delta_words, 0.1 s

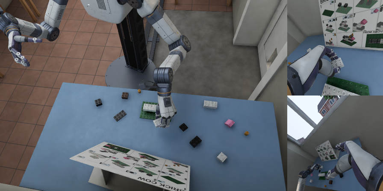R -548 662 643, 93 19 -30, -31 3 -95, 96, tips 15 -12 123, 21 106 124, 4 106 125, -13 107 122, -28 104 102. L -11 926 400, -27 94 -21, -37 10 92, 26, tips 15 -26 124, 23 -67 125, 5 -67 125, -10 -40 58, -22 -41 53. Base. Camera 1002, -8 86 51, 100 9 0

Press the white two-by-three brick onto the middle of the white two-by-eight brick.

R right 0 L left 2 up 4 away 26 cw 9 close 15t503472490i498514496m500513495r500499499l500499498
